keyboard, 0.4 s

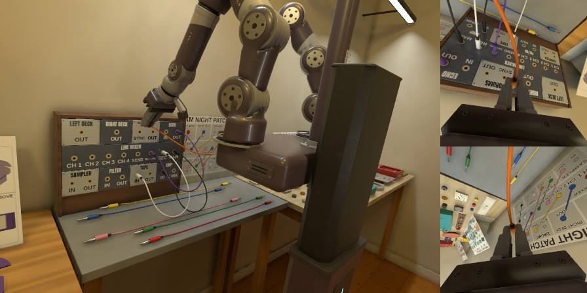R 96 133 1103, 3 77 64, -100 0 5, 12. L -233 122 844, -51 76 40, -62 0 -79, 13. Base. Camera 456, 3 21 98, 99 -12 0

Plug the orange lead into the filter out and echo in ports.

R> a69 r4 s53 q16 x12 L> a35 f66 s24 e10 x12
